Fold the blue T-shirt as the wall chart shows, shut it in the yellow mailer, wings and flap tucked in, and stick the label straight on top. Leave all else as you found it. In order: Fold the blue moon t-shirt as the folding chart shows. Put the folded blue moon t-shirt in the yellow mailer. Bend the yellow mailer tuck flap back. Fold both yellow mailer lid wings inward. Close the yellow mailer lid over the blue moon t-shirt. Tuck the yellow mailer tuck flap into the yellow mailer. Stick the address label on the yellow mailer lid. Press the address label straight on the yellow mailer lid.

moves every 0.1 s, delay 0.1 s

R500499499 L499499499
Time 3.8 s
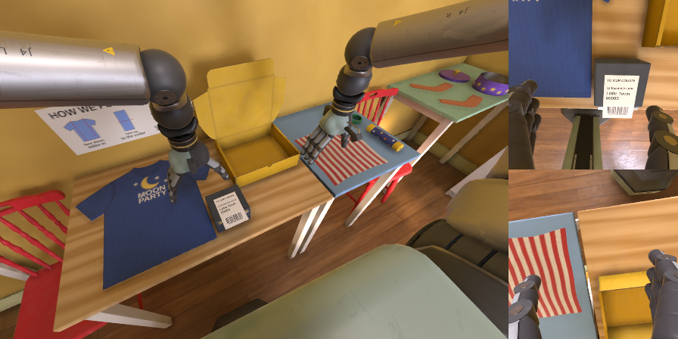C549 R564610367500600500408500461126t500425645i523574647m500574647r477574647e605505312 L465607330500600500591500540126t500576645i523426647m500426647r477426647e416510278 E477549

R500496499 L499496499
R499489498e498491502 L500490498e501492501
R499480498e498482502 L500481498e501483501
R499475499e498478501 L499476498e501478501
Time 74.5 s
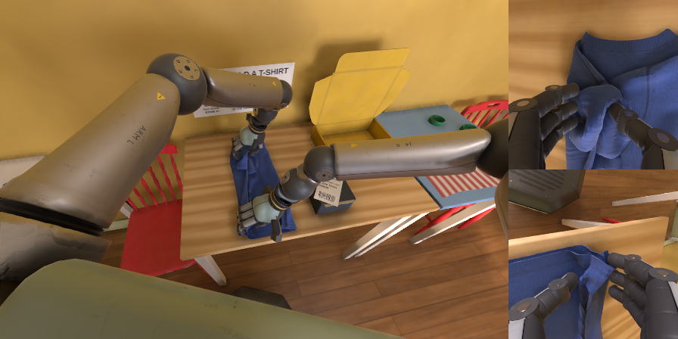C552 R501645308454589494413454481036t500472645i523526647m500526646r477526647e602550300 L492643384469595510594529519037t500528645i523474646m500473646r477474646e469542328 E511552

R504499500501500490500 L505499500500499492500
R504499500501500489500 L507498500500499491500
R505500500501500488500 L508498500500500490500
R505500500502500487500 L509499500499500490500
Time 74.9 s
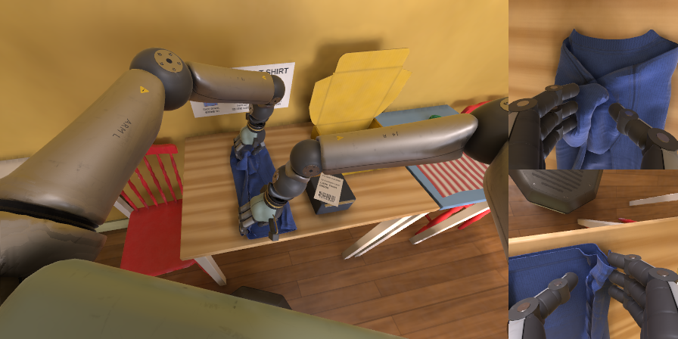C552 R503645309467594495408467481036t500472645i523526647m500526646r477526647e596546303 L496643384480597510596518520037t500528645i523474646m500473646r477474646e463541329 E511552

R505500500502500487500e471484508 L508500501499500491500
R505500500502500488500 L508500501499500491500
R505500500501500488500 L509500501499500491500
R505501500501500488500 L510500501499500491500
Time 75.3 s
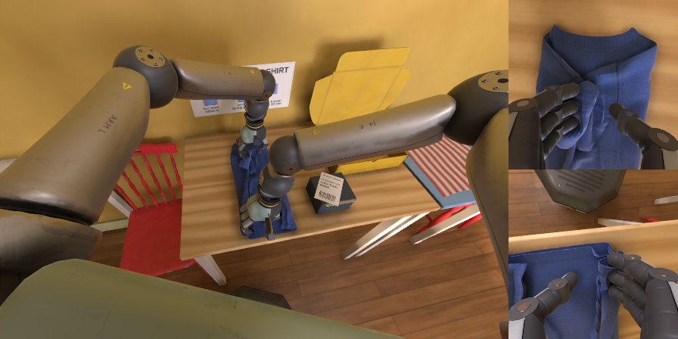C552 R506644310485599498403485480036t500472645i523526647m500526646r477526647e584539306 L500643385494599509598504520037t500528645i523474646m500473646r477474646e457541330 E511552

R505502500502500488500 L510502501499500491500
R505503499502500488500 L510503501498500491500
R504504499501500489500 L509504500498500492500
R503504500501500492500 L508504500498500494500
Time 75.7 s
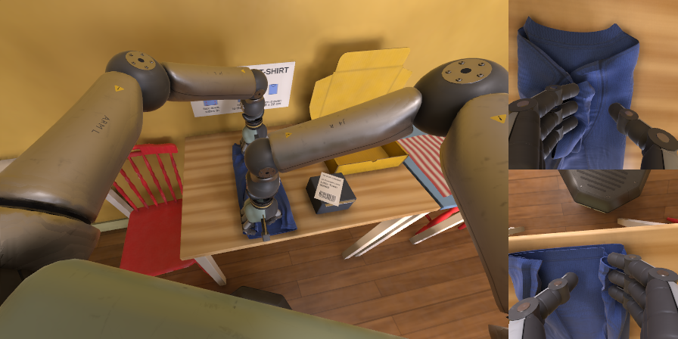C552 R509646310503600500402503480037t500472645i523526647m500526646r477526647e572536308 L504644386507600507598492520037t500528645i523474646m500473646r477474646e452543331 E511552

R503503500501500495500 L506504500498500497500
R503503499501500496500 L505504500498501499500
R503504499 L504504499498501499500m500501500
R502504499500500499500 L502503499
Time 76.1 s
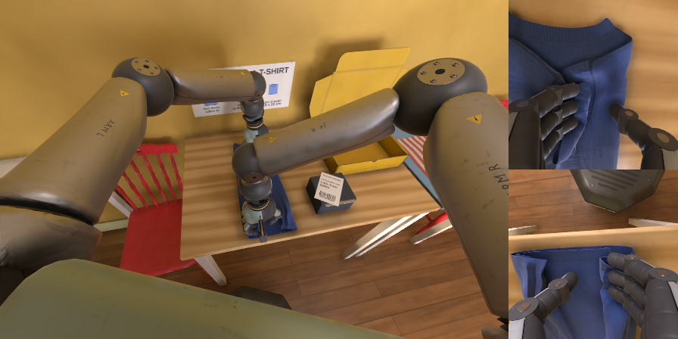C552 R510648310511599502403511480036t500472645i523526647m500526646r477526647e564536308 L507647387512599503597488520037t500528645i523474646m500473646r477474646e454546331 E511552

R501503499r500501500 L501502499499500500500
L501502499
R501502499 L501502499i500499501r500500501
Lm500501501
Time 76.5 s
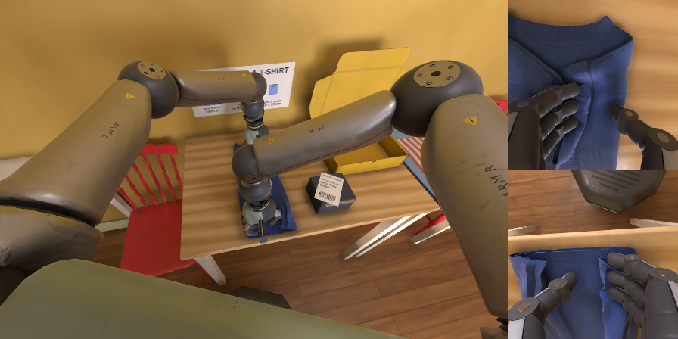C552 R510648311511599502403511480036t500472645i523526647m500526646r477525646e564537309 L507647387511599502597488520036t500528645i523474646m500474646r477474646e455547331 E511552

hold
Rr500502501
hold
Rm500500501
L500501499
R501501499 L500500499
R501500499 L499499499
R500499499r500502501 L499498498
R499498498500500499500 L498497498m500500499
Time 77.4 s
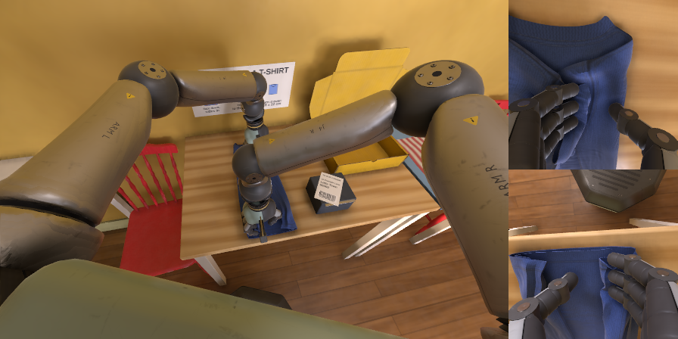C552 R510648311511599502403511480036t500472645i523526646m500526647r477526646e564537309 L507647387511599502597489520036t500528645i523474647m500475647r477474647e455546331 E511552

R498497498r500502501 L497496498
R495497498 L495496497m500499500r500499500
R492497498500500501500 L492496497r500499499
R492497497m500500499r500499500 L490496497500500501500
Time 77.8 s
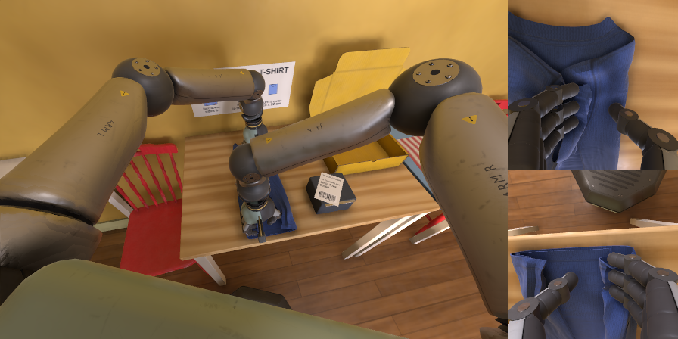C552 R508647310512599502403512480036t500472645i523526646m500526647r477527647e562536308 L505646386512599502597488520036t500528645i523474647m500475646r477474647e451545331 E511552

R493496497500500501500 L491495495500500502500
R496492498500499502500r500499499 L491492494500499502500
R499487499500499503500 L491487493499498503500r500500501
R502480499499498505500e516486497 L492481491499498505500
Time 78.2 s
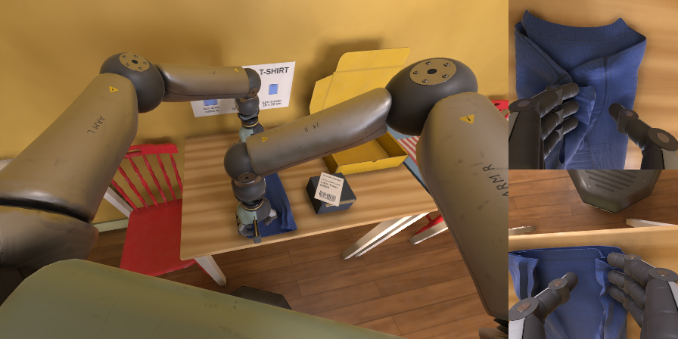C552 R506645309509600501403509479036t500472645i523526647m500526646r477526647e564535308 L501643385509600502597491521036t500528645i523474647m500474647r477474646e448542331 E511552

R504475499499496506500 L493477489499497505500
R505473498499495505500 L492476488499495505500
R504474498499494504500 L491478486499494505500
R503480498500494503500 L493482486500494503500
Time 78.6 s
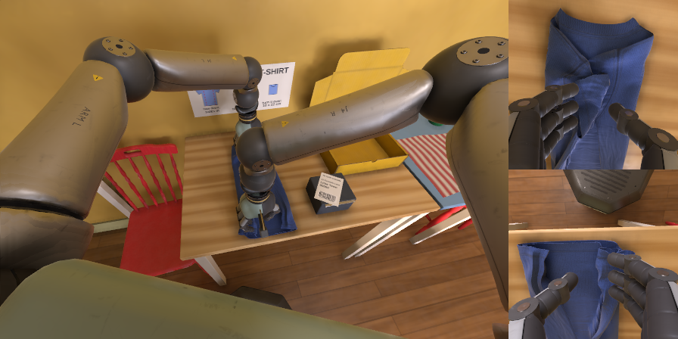C552 R507634309501600500404501473036t500472645i523526647m500526646r477526646e572527306 L497634380502600501596498527036t500528645i523474647m500474647r477474647e446535330 E511552

R504485499500494501500 L493487486500494501500
R505488498500494500500 L492490486499494500500
R506489498500494500500 L492490486499494500500
R507490497500493500500 L493490485500493501500
